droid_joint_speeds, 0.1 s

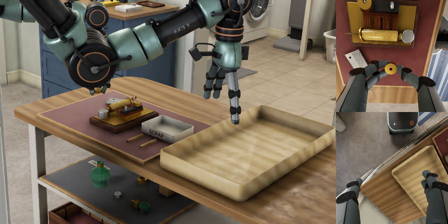R joints 30 -10 87 -10 -116 -89, 563 -183 257, 0 1 -100, 0 100 1, 126, tips 0 -75 146, 12 74 147, -12 74 147. L joints -11 35 99 35 -86 38, 374 402 98, -1 0 -100, -84 -54 0, 16, tips 0 17 145, 12 -17 146, -12 -16 146. Torso joints 889. Base. Camera 124 -1253 693, 26 89 -37, 96 -27 4

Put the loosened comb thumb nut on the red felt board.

[0.00, 0.00, -0.01, 0.00, 0.00, 0.00, 0.00, 0.000, 0.000, 0.000, 0.000, 0.000, 0.000, 0.000, 0.000, 0.000, 0.04, -0.23, -0.53, -0.17, 0.43, -0.85, 0.99, 0.000, 0.000, 0.000, 0.000, 0.000, 0.000, 0.000, 0.000, 0.000, 0.001, 0.000, 0.000, 0.00]
